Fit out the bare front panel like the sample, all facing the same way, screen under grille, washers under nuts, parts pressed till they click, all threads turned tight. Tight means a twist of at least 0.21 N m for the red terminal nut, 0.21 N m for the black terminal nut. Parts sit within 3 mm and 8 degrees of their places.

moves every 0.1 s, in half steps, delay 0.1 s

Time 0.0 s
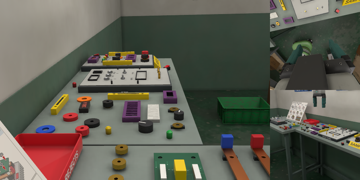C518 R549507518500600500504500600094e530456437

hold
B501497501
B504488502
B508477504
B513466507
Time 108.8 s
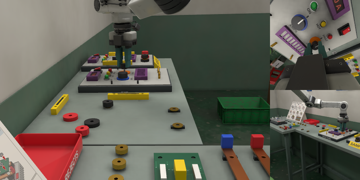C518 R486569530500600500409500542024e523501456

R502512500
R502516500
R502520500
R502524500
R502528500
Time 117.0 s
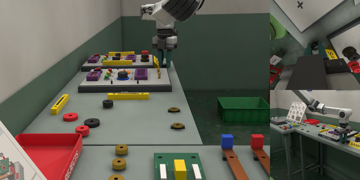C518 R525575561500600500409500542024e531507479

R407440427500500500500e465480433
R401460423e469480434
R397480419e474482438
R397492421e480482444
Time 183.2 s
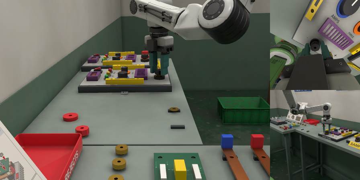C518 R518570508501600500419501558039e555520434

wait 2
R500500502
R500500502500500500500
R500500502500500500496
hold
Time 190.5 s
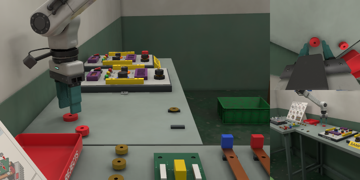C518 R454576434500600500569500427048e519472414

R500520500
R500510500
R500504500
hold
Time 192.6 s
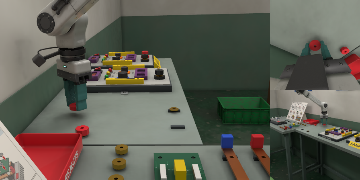C518 R460571444499600500569501427038e519464410

R579446608e480442505
R580468614
R580488616500500498500
R578500614e468494552
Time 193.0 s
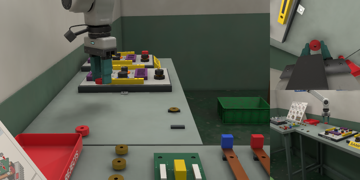C518 R477563468499600500569500427038e514455413

R578500612e466496562
R578498612e467502568
R578498612e469508576
R578500614
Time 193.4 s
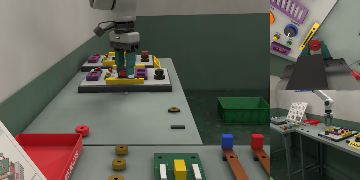C518 R493563492500600500569500427038e507455427

R578500614
R578500612
R576500610e485520601
R569500601
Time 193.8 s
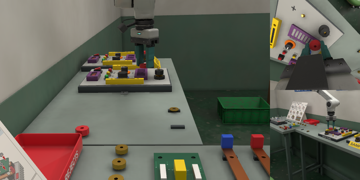C518 R510564516500600500569500427038e503459447

R560498586
R540500557
R520500529
hold
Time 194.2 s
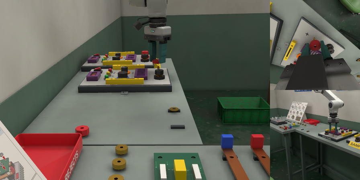C518 R518564529500600500569500428038e502463460

R502502502
R500506500
R500510500
R500508500
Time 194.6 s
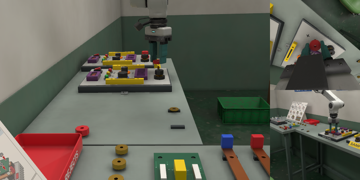C518 R519565529500600500569500427038e503464460

hold
hold
R500500498
hold
hold
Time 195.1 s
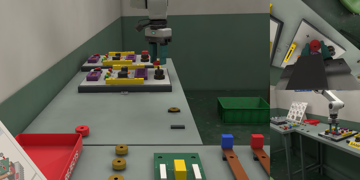C518 R519565529500600500569500427038e503464460

R500504500
R500510500
R500512500
R500512500
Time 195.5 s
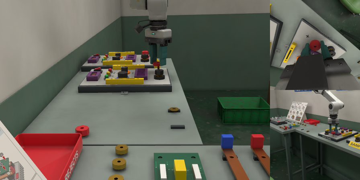C518 R519567529500600500569500427038e503465460

R502516500e501506508
R502522500
R500524500
R500522500
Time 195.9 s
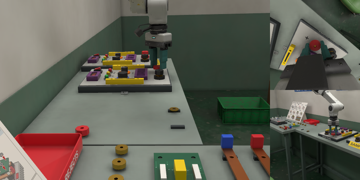C518 R519572529500600500569500428038e504468462

R500516500
R500510500
hold
hold
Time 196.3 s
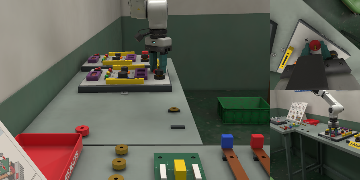C518 R519574529500600500569500428038e504469462

R500500500
hold
hold
hold
R500500500500500500510
R500500500500500500507
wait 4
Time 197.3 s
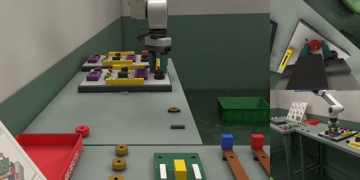C518 R518574529500600500569500428045e504469462

R502496500
R502488500
R500474496
R501456486500502500500
R502450466500506500500
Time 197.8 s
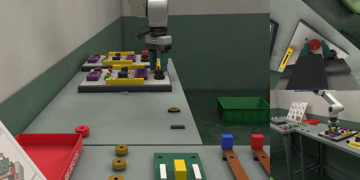C518 R519570529500600500569500427045e503466460

R505466430500512500500e492460439
R505486398500518500489e498460418
R507496376500522500500e507464402
R509498368498522500500e513460395
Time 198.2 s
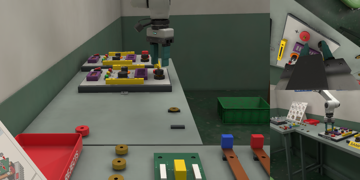C518 R520564512500600500561501421045e503458443

R511498366498522498500e526470392
R509498366500524498500e543480375
R507500366500524500500e564496360
R509500366500524500500e582500359
